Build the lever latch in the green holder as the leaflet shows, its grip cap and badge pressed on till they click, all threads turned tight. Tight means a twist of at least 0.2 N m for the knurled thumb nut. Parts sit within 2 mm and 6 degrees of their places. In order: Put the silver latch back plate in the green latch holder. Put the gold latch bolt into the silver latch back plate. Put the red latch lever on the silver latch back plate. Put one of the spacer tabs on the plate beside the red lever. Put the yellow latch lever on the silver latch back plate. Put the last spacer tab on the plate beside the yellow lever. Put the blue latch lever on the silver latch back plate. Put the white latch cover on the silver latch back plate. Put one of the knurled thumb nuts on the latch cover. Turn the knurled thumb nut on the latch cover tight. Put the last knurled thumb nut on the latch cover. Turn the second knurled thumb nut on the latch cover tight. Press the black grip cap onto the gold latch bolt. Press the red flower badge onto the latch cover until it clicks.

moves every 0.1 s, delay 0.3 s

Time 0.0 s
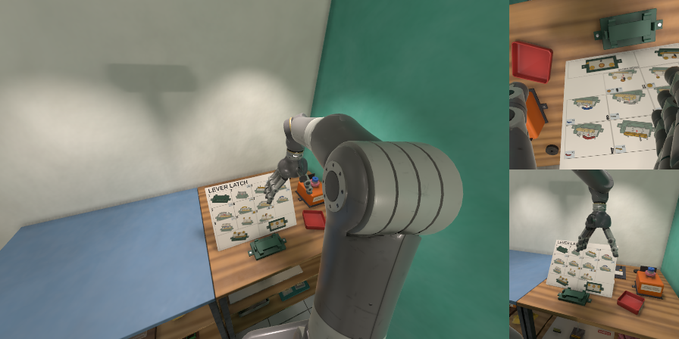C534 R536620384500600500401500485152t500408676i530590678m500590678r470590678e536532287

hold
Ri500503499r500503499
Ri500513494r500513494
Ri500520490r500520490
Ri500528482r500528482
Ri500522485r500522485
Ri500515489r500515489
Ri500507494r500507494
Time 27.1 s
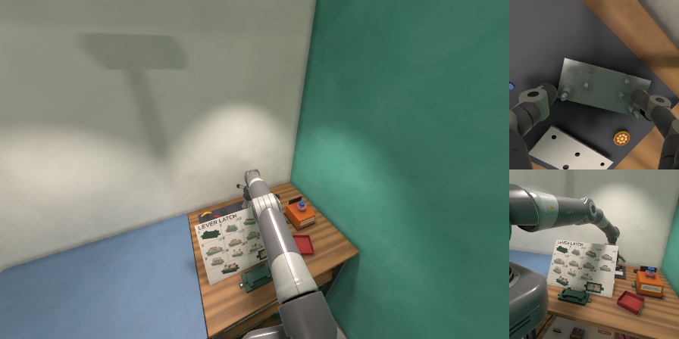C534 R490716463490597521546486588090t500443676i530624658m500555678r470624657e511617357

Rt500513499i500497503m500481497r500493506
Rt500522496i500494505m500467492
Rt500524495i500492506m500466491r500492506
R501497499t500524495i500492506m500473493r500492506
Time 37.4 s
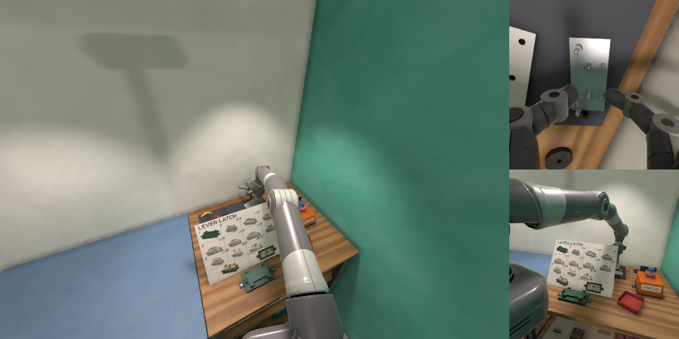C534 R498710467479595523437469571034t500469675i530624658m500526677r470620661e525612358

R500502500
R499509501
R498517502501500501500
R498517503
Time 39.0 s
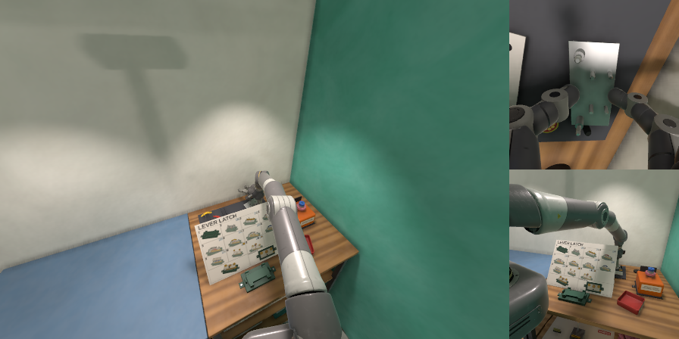C534 R497717469478594525437467570032t500471675i530623659m500526677r470621660e525620359

Ri500494504r500492505
Ri500498501r500492505
Rr500492505
R500501500i500502499r500492505
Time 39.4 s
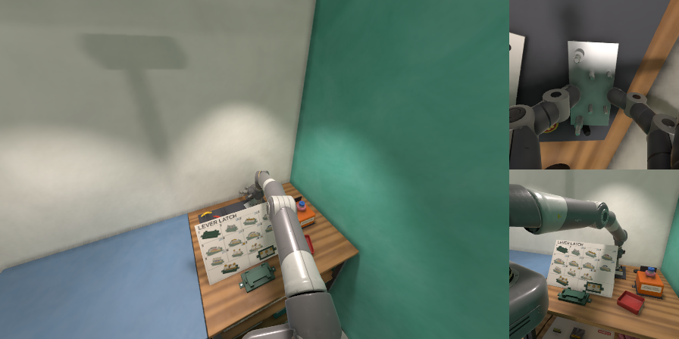C534 R497717469478594525437467570031t500471675i530610669m500526678r470612667e525620359

R500498499
R501495499
R501491499
R501491499
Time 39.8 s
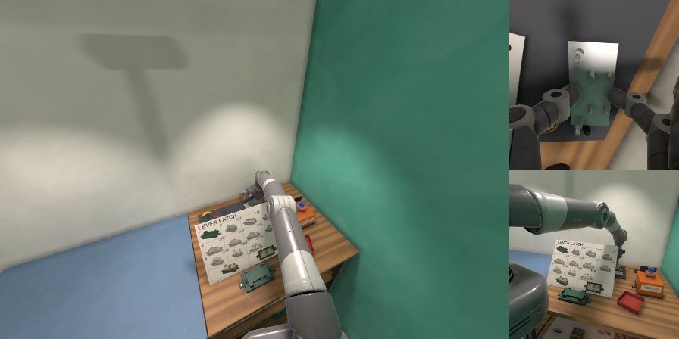C534 R497717469478594524437467570031t500471675i530604673m500526678r470603673e525620359

hold
R500498500
R500498500
hold
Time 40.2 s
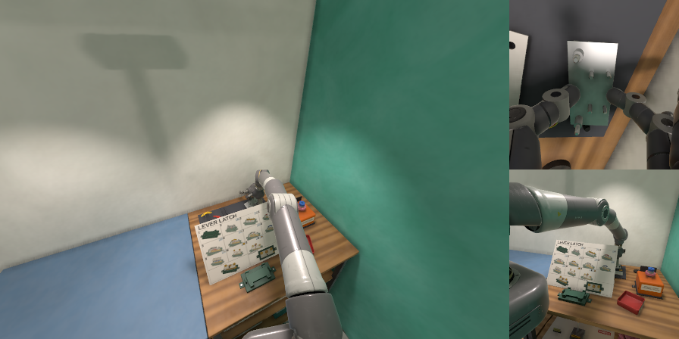C534 R497715468478594525437467570031t500471676i530607671m500525678r470599675e525616359

hold
hold
R501485498
R503471496
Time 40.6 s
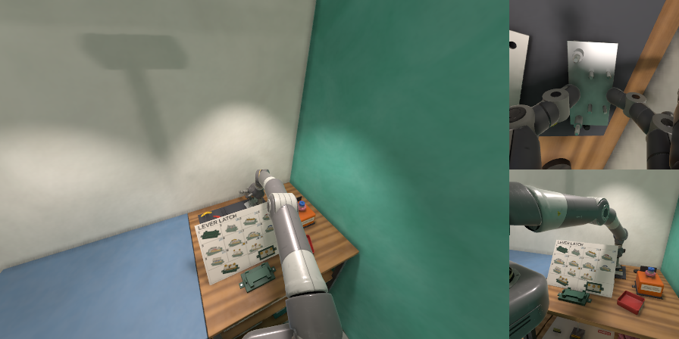C534 R497715468478594524437467570031t500471676i530607671m500525678r470599675e525616359

R504463493499503500500
R503463490497508501500
R501457485495515503500
R501450479493522504500
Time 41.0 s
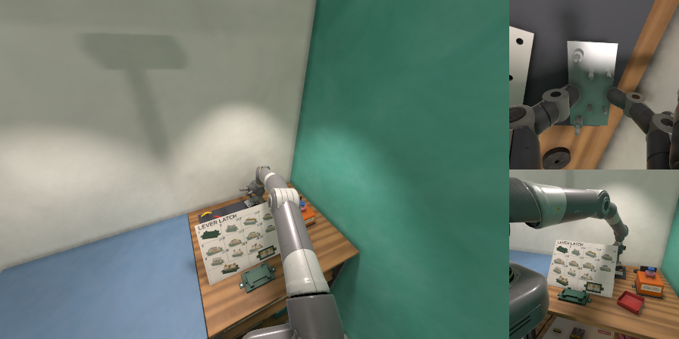C534 R498707467478594525437467571031t500471676i530607671m500525678r470599675e526610358

R501447476492526504500
R501447476491528504500
R501447476491529504500
R500447475492529504500
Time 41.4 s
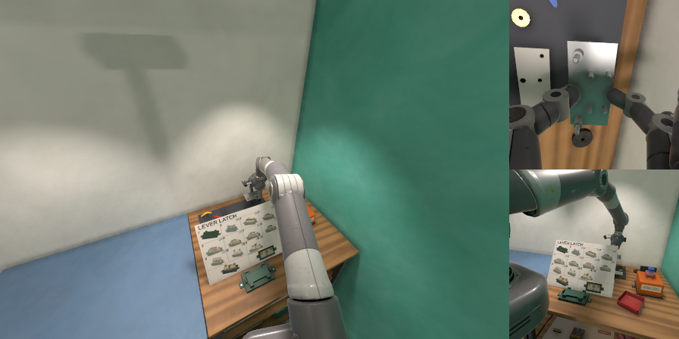C534 R499684458480595523465471589031t500471676i530607671m500525678r470599675e524585350

R500448472492529504500
R501451469491530504500
R501456464491532504500
R501462458491533503500
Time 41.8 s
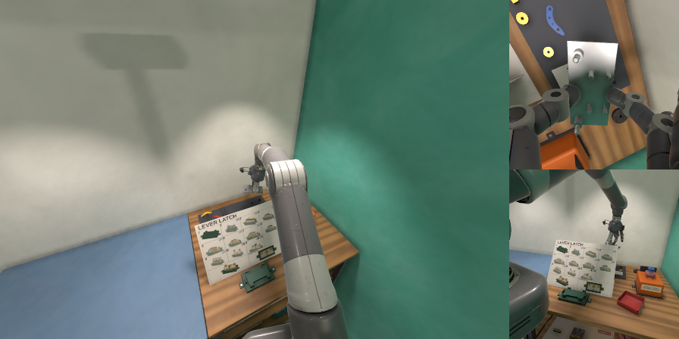C534 R499664448483596520504480598031t500471676i530607671m500525678r470599675e521571342

R501469452491533503500
R501476448492533503500
R502485445492532502500
R502492443492531501500
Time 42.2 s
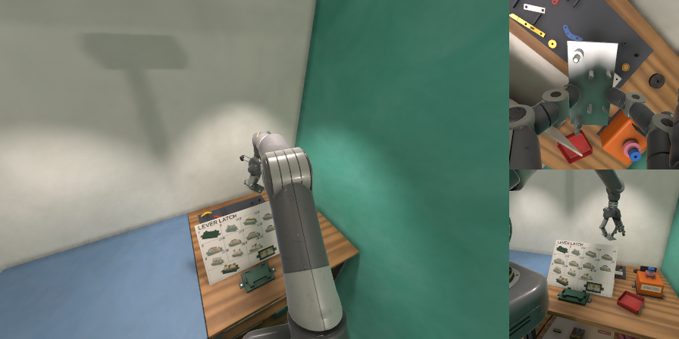C534 R500646431486598516552493585031t500471676i530607671m500525678r470599675e518555327

R502500443493531501500
R502506444494531501500
R502514445493533501500
R501521448493534501500
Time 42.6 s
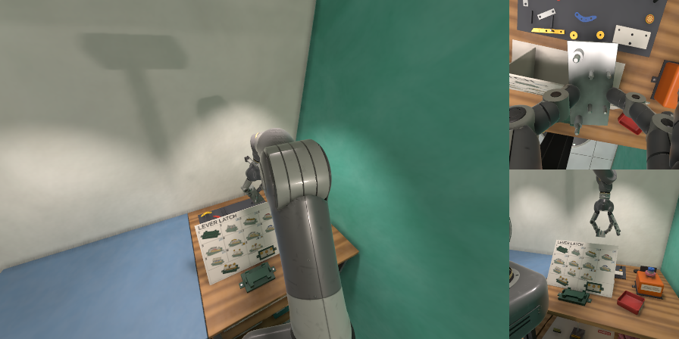C534 R500640407489599513587503550031t500471676i530607671m500525678r470599675e516542307

R501530452494534500500
R501537457494533500500
R501542463495532500500
R501546469495531499500
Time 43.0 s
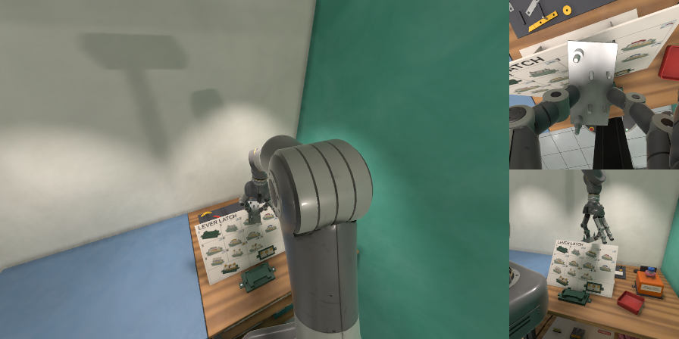C534 R501648383492599509600508500031t500471676i530607671m500525678r470599675e519534291

R501549472496530499500
R501550474497530499500
R501550475497529499500
R501549476497528499500e470516519
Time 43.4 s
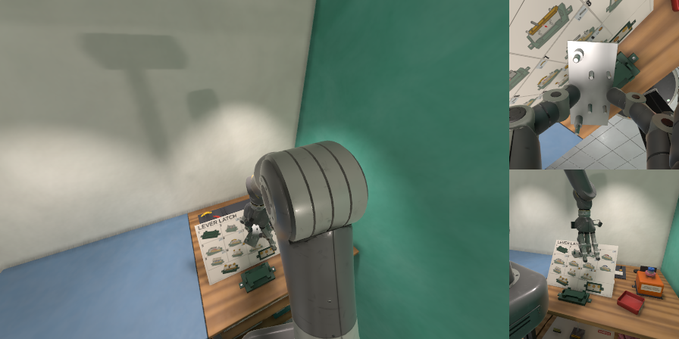C534 R502668367496600504588505452031t500471676i530607671m500525678r470599675e516534289

R500547478498526499500e470519520
R500544481499522499500e476519522
R501537487499514499500e485518523
R501527494499506500500
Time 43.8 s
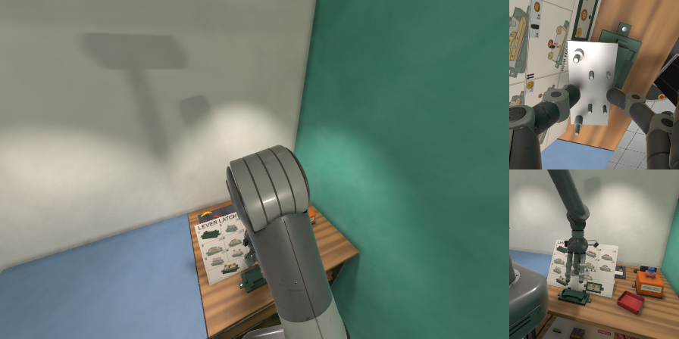C534 R502691356499600501558501418031t500471676i530607671m500525678r470599675e505540297

R501514498500502500500
hold
hold
hold
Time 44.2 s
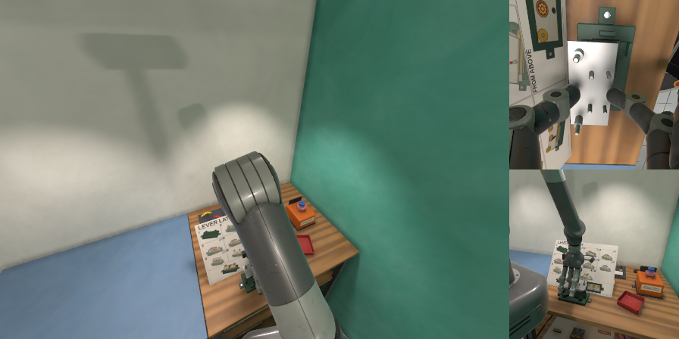C534 R503706351500600499541499409031t500471676i530607671m500525678r470599675e497548307

R504506493
R507512487
R506512489
R503510495
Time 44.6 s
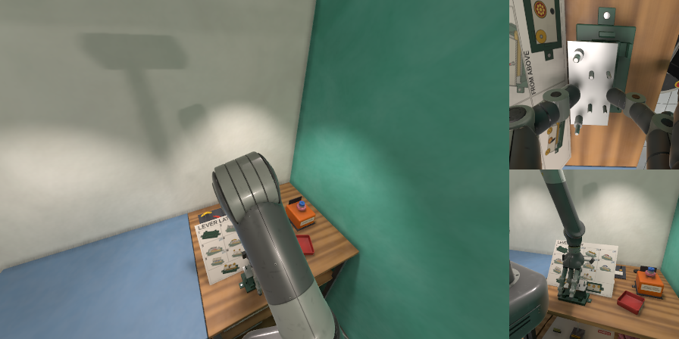C534 R503707351500600500541500409031t500471676i530607671m500525678r470599675e497549308

R501510499
R501509500
R500505500
hold
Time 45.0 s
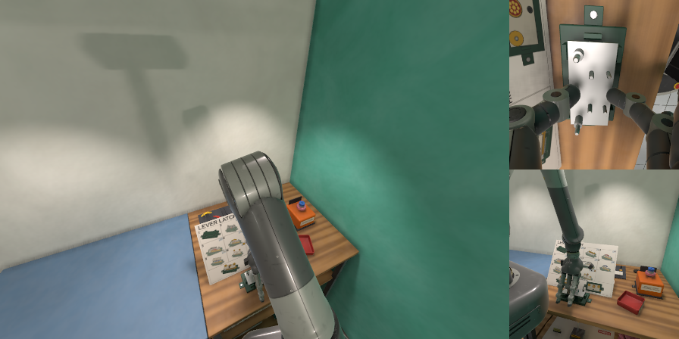C534 R505712347501600500542499409031t500471676i530607671m500525678r470599675e498551312

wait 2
Rt500507498i500505496m500489496r500506496
Rt500500499i500509493m500499499r500518489
Rt500496500i500517486m500505500r500519488
Rt500495500i500518486m500507500r500515490
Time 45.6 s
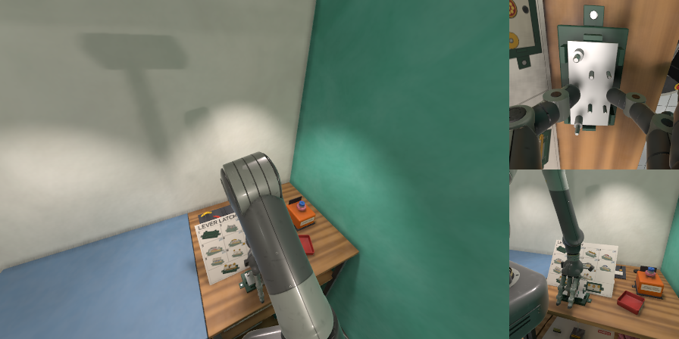C534 R505714347501600499541499409031t500471676i530607671m500525678r470599675e498552314

Rt500495501r500507494
Rr500506495
Rt500499500i500504496m500501500
R500499500
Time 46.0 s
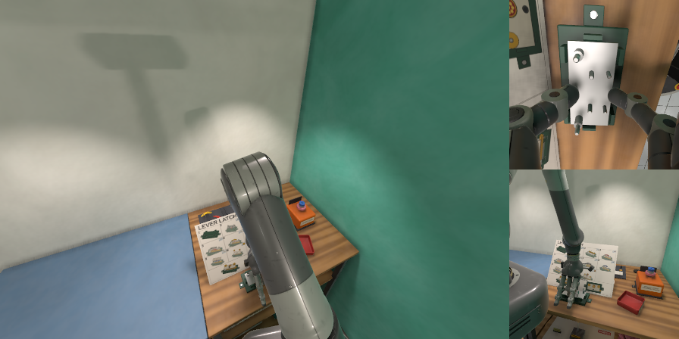C534 R505714347501600500541499409037t500469675i530616664m500529678r470617664e499552315

R500490500r500504496
R500479500500499500500i500504496
R500466503500498500500
R499456508499496500500t500504500i500504497m500496500
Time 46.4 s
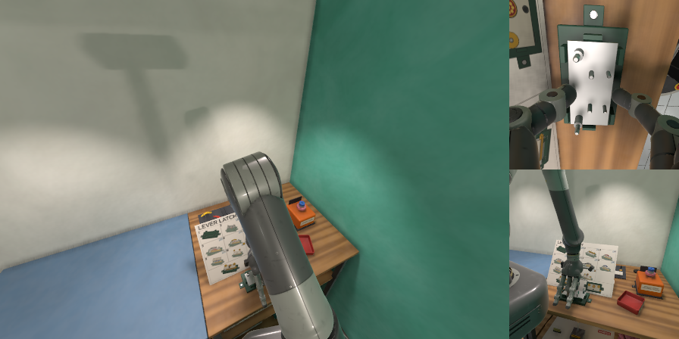C534 R505714347500600500541499409042t500466676i530622659m500532678r470622659e498552314

R497450518499490500500t500511500m500489500
R495446528500485500500t500511500m500489500
R495445532500483500500t500502500i500500499m500497500
R495445533500483499500t500505499i500496503m500492498r500502498
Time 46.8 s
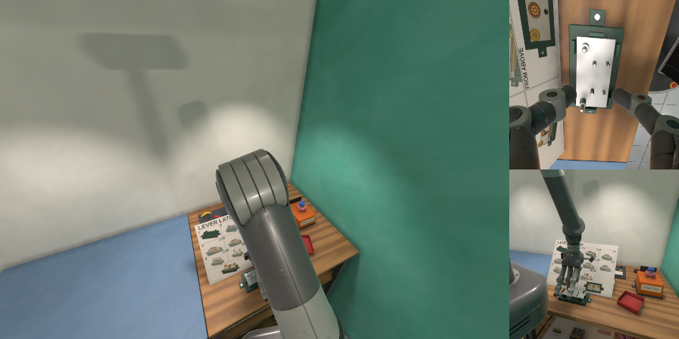C534 R505700349500600499545499411041t500467676i530623659m500531678r470621661e500544302

R495445534500482499500t500501500i500501500m500499500r500504496
R495445534500482500500t500505499i500499501m500492498r500503497
R494447535499482500500t500502501i500502498m500500501r500505495
R491449537499482500500t500502499i500501500m500497499r500505496
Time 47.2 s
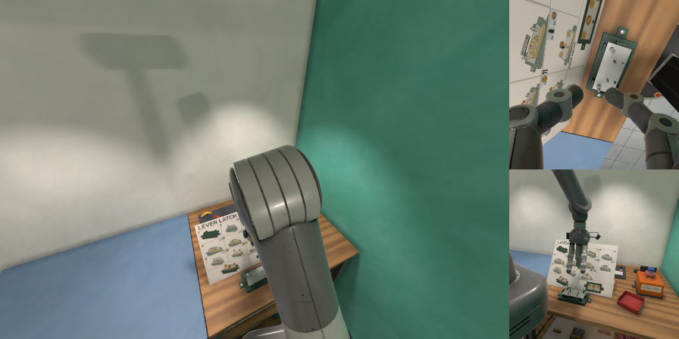C534 R502673363500600500568500426022t500475675i530622659m500521677r470620661e509536290

R485455542500481500500t500506498i500496504m500491497r500502499
R478463546500480500500t500501500i500501500m500499500r500505496
R471474550500480500500t500503499i500496503m500496499r500501499
R466486552500480500500t500497502i500503497m500506503r500503497
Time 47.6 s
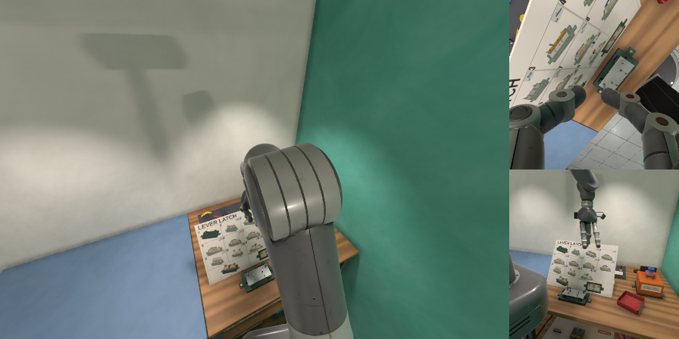C534 R499652377500600499583500445017t500478675i530624657m500518677r470620662e511536291

R462499551501480500500m500505502r500502498
R460511547501480501500
R461527538501478501500
R464541528501477501500
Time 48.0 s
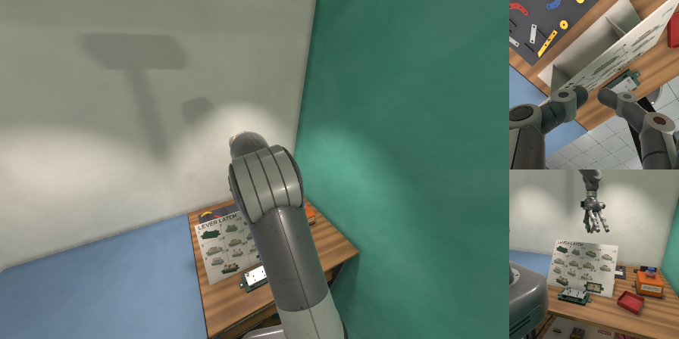C534 R487639398501600499596499473011t500480675i530621660m500514676r470622659e503544305

R470553514501479501500
R477559502501481501500
R481561495501481501500
R483562493501482502500
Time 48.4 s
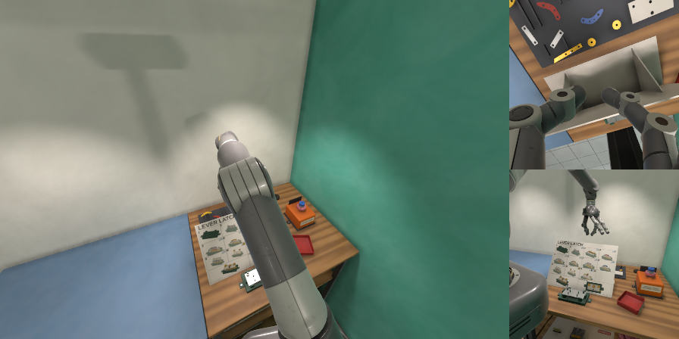C534 R471650414501600499600499505018t500478676i530625657m500519678r470624657e495560322

R483563492501482501500
R484562492501483501500
R487556493501487501500
R491550496501491501500
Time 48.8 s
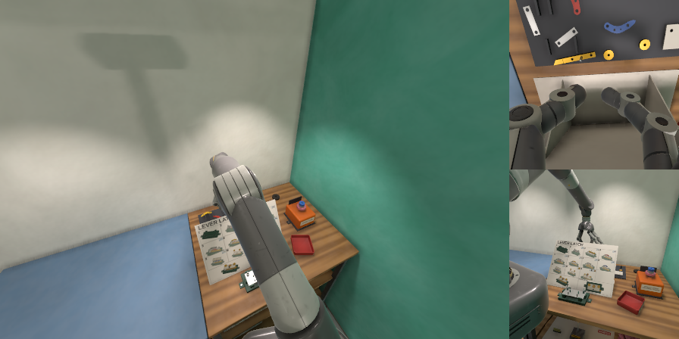C534 R462676414501600499594500534018t500478676i530625657m500519678r470624657e490569328

R495541498501495501500
R499532499
R500518499
hold
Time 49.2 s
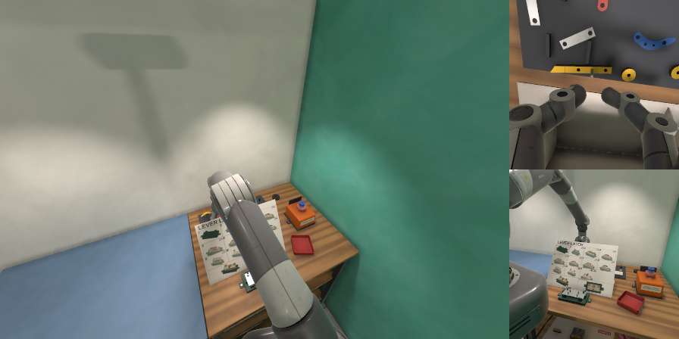C534 R456701411501600500585500553018t500478676i530625657m500519678r470624657e486580333

hold
hold
R500508500
R501515500
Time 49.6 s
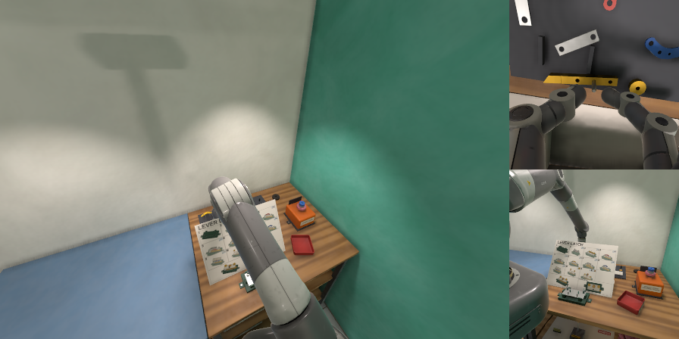C534 R455710411500600500584500554018t500478676i530625657m500519678r470624657e485584335

R501516500
R501512500
R501507499
R500502500
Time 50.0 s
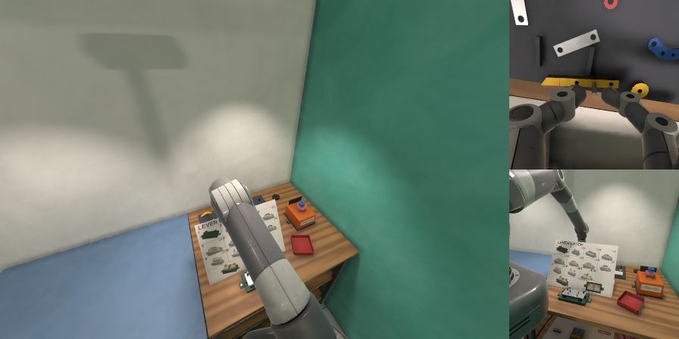C534 R456713411500600500584500554018t500478676i530625657m500519678r470624657e484586336

hold
Rt500505500m500496500
Rt500506500m500495500
hold
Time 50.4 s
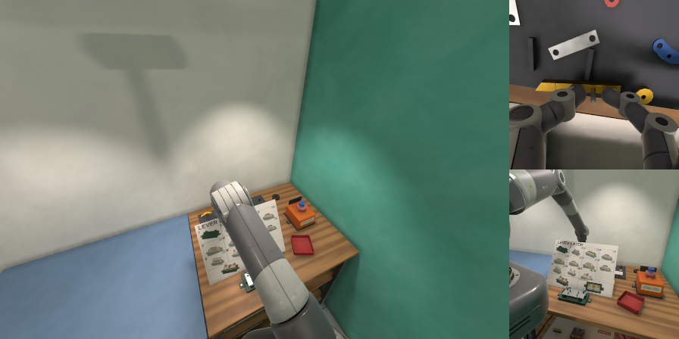C534 R456716411500600500584500554018t500478676i530625657m500519678r470624657e484588337

Rt500506500m500495500
Rt500506500m500495500
Rt500506500m500495500
Rt500500499m500498500
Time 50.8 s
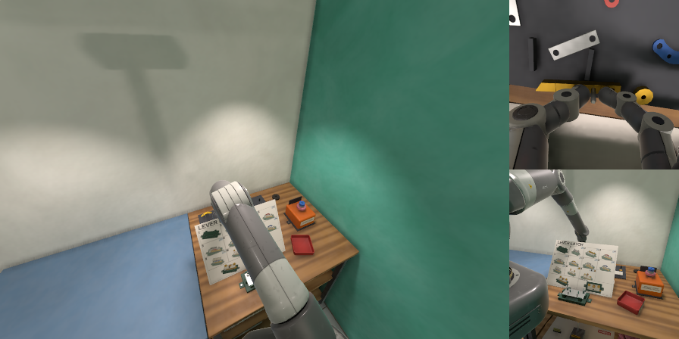C534 R456716411500600500584500554008t500483676i530625657m500515678r470624657e484588337

Rt500504498i500498502m500494498r500499501
Rt500508496i500493506m500489495r500493506
Rt500511495m500485493
R500499500i500492506r500492506
R500495500t500511496i500492506r500492506
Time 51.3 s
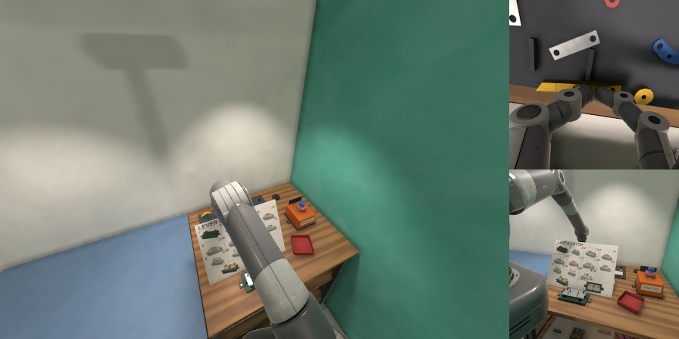C534 R456716411500600500584500554003t500485676i530625657m500512679r470624657e484588337

R500488500i500492506r500492506
R500480500i500492505r500492505
R500474500t500510496i500492505r500492505
R500474500i500492505r500492505
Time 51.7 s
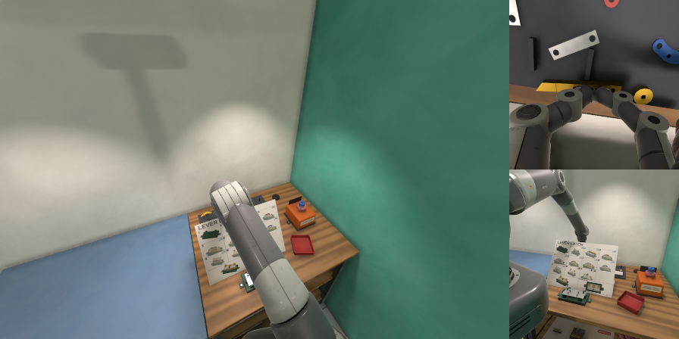C534 R456716411500600500584500554001t500487676i530616664m500511678r470615664e484588336

R500478500i500492505r500492505
R500487500i500492505r500492504
hold
hold
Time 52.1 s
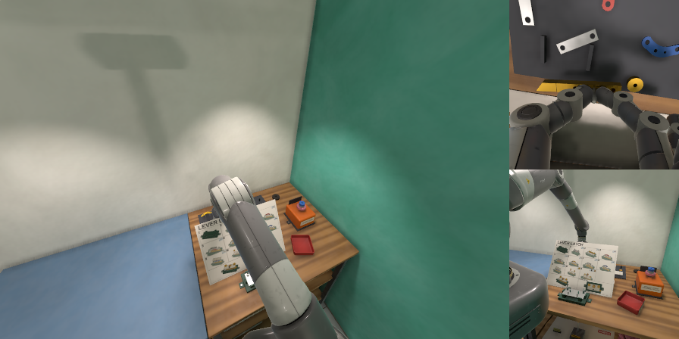C534 R456706411500600501584500554001t500487676i530606670m500511678r470606671e485582334

R507485504499493500500i500498501r500496502
R514469509499486500500
R519454515500480500500
R522447517500475500500
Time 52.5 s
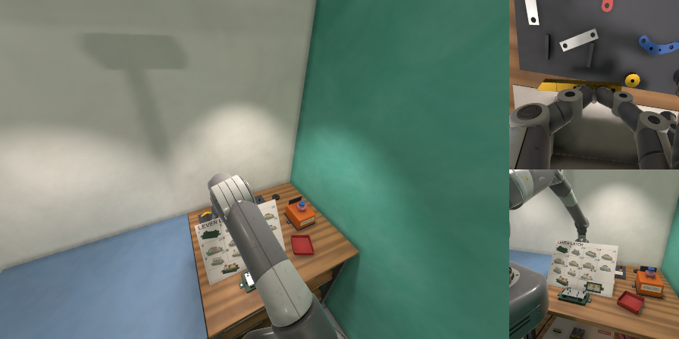C534 R456703411500600500584500554001t500487676i530599675m500511678r470598675e486580333

R524442518500473500500
R526442518499473500500
R526441518499473499500
R527442516499472499500
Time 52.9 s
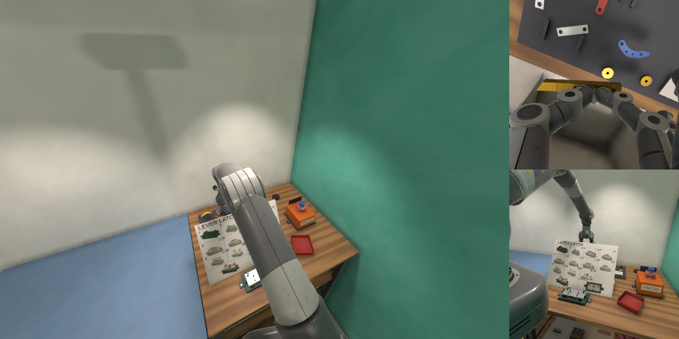C534 R463684417500600500565500576001t500487676i530597676m500511678r470595677e494572333

R530445508499470500500
R536448498499467500500
R541457484499466499500
R543468471499466499500
